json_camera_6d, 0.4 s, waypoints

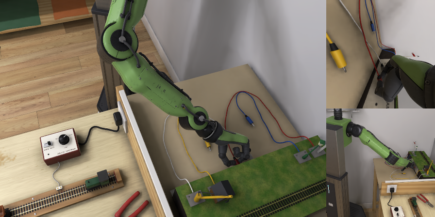R 232 173 863, 29 93 22, 92 -33 20, 2, tips 19 33 107, 18 56 109, 7 45 63, -10 44 56. Base. Camera 841, 7 -55 -83
{"arm": {"position": [0.232, 0.173, 0.863], "rotation": [-0.261, -0.144, 0.955, 0.922, -0.330, 0.202], "gripper": 0.002, "thumb": [0.019, 0.033, 0.107], "index": [0.018, 0.056, 0.109], "middle": [0.007, 0.045, 0.063], "ring": [-0.010, 0.044, 0.056]}, "base": [0.000, 0.000, 0.000]}

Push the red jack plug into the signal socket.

{"arm": {"position": [0.234, 0.168, 0.862], "rotation": [-0.275, -0.148, 0.950, 0.919, -0.330, 0.215], "gripper": 0.015, "thumb": [0.018, 0.026, 0.107], "index": [0.017, 0.068, 0.108], "middle": [0.007, 0.044, 0.068], "ring": [-0.010, 0.043, 0.059]}, "base": [0.000, 0.000, 0.000]}
